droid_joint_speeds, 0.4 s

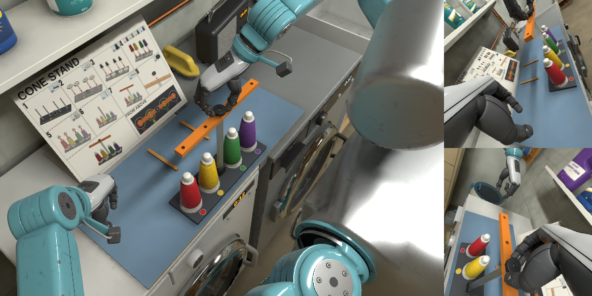R joints 122 29 -95 116 90 -57 39, 416 3 275, 0 -1 -100, 60 80 0, 22, tips 14 28 124, 21 65 125, 4 64 125. L joints 118 79 -103 111 111 -61 -26, 443 311 214, 0 0 -100, -57 82 0, 15, tips 15 -26 125, 15 -68 125, 6 -43 74. Torso joints 310. Base. Camera 64 435 859, 38 -47 -79, -78 -62 0

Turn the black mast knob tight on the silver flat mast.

[0.27, -0.29, -0.14, 0.09, -0.29, -0.48, 1.47, 0.92, 0.000, 0.000, 0.000, 0.000, 0.000, 0.000, 0.000, 0.000, 0.000, 0.00, 0.00, 0.00, 0.00, 0.00, 0.00, 0.00, 0.84, 0.000, 0.000, 0.000, 0.000, 0.000, 0.000, 0.000, 0.000, 0.000, 0.000, 0.000, 0.000, 0.000]
